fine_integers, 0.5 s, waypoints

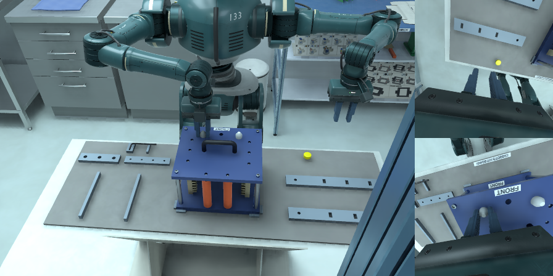R 412 -23 177, 1 0 -100, 0 100 0, 19. L 356 395 209, 0 0 -100, -1 -100 0, 26. Base. Camera 1233 100 901, -74 -10 -67, -10 99 -4
41247,-2308,17663,20,31358,10,1866,35603,39495,20939,31408,-106,61,2550,0,0,0

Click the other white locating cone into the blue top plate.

41200,-2377,16797,20,31481,6,0,35696,39511,20887,31406,-105,36,2550,-9,6,0
